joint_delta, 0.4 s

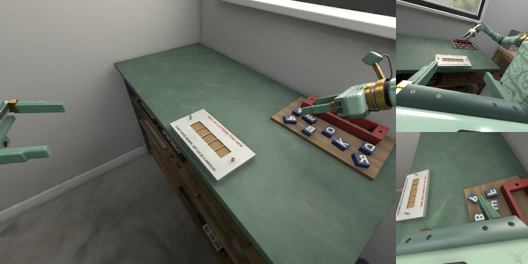R joints 45 66 -22 103 -112 74 -35, 571 -346 128, 58 48 -66, 60 -80 -5, 70. L joints 0 59 28 122 -71 79 -75, 399 274 214, 29 -93 -21, -95 -30 -2, 110. Torso joints 277. Base. Camera 172 -1 433, 69 0 -72, -1 -100 0

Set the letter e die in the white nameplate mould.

R666433372319372596460500 L500500500500500501499500 B500500500
